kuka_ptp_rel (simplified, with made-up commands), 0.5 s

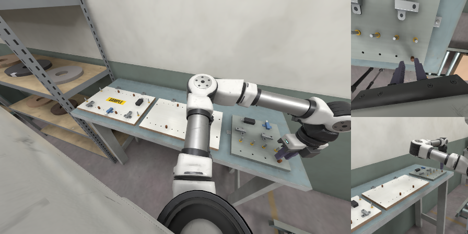R joints -26 105 87 110 75 88 67, 636 -235 45, 0 0 -100, 48 -88 0, 25. Torso joints 578. Base. Head 28 46. Camera 241 38 493, 62 33 -72, 47 -88 0

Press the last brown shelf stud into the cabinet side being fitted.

PTP_REL {A1 1.55, A2 -1.71, A3 2.76, A4 -0.27, A5 2.52, A6 -1.88, A7 -0.78}
